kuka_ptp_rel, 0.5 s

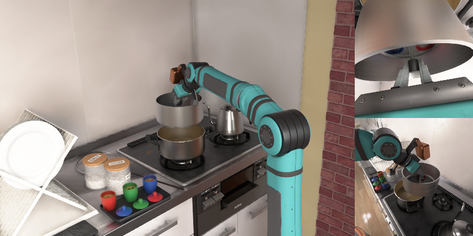R joints 39 -2 91 8 48 -13, 642 -443 1120, 59 -35 -73, 50 87 -1, 23. Camera -153 1051 1711, 44 -82 -37, -89 -46 -5

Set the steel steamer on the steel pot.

PTP_REL {A1 -1.80, A2 -3.83, A3 4.49, A4 -1.68, A5 -0.68, A6 2.56}
GRIP(0.3)
